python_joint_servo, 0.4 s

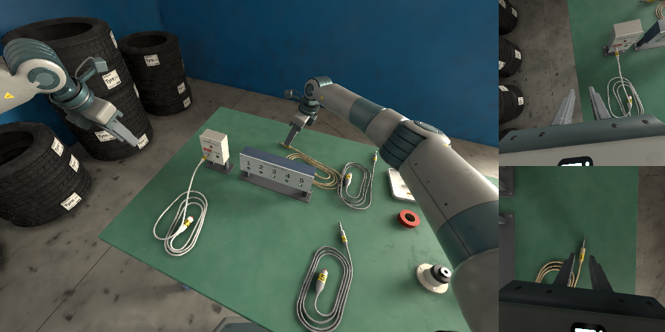R joints 72 22 -73 51 -101 75 -31, 814 -190 47, 13 21 -97, 84 -54 0, 34. L joints 81 62 -72 116 -101 85 27, 609 338 244, 33 -9 -94, -43 -90 -7, 34. Torso joints 780. Base. Camera 135 -1 653, 66 -2 -75, -3 -100 0
right.servo_j([1.262, 0.379, -1.283, 0.883, -1.771, 1.302, -0.546])
right.gripper.move(0.034)
left.servo_j([1.422, 1.089, -1.250, 2.030, -1.770, 1.492, 0.464])
left.gripper.move(0.034)
torso.move(0.780)
base.move(0.000, 0.000, 0.000)

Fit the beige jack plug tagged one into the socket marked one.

right.servo_j([1.231, 0.340, -1.291, 0.809, -1.785, 1.254, -0.546])
